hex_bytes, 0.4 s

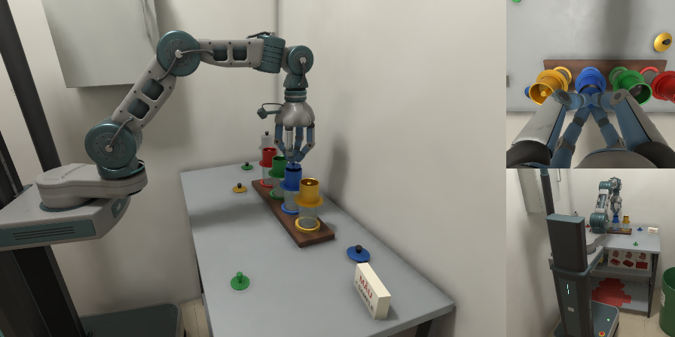R 110 281 752, 0 100 0, 44 0 90, 7, tips 0 -12 157, 13 0 158, 0 14 157, -13 0 158. Camera 486, -1 39 92, 100 3 0

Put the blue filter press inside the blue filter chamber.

8047EF83C800800800FFF800800800800800800800800800800800800
